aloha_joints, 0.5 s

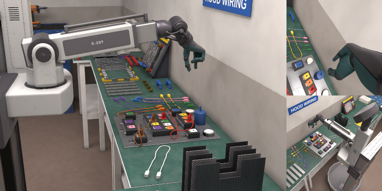R joints -7 97 65 17 -62 -29, 679 142 270, 4 0 -100, 84 54 4, 12, tips 15 26 122, 15 69 123, 6 37 87, -8 31 78, -18 32 70. Torso joints 698. Base. Camera 225 -1384 678, 14 93 -33, 99 -15 0
[-0.125, 1.695, 0.065, 0.301, -1.075, -0.514, 0.13, 0.015, 0.026, 0.122, 0.015, 0.069, 0.123, 0.006, 0.037, 0.087, -0.008, 0.031, 0.078, -0.018, 0.032, 0.070, 0.698, 0.000, 0.000, 0.000]

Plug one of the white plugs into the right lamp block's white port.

[0.133, 1.617, 0.083, 0.677, -1.442, -1.199, 0.13, 0.015, 0.026, 0.122, 0.015, 0.069, 0.123, 0.006, 0.037, 0.087, -0.008, 0.031, 0.077, -0.018, 0.032, 0.070, 0.698, 0.000, 0.000, 0.000]
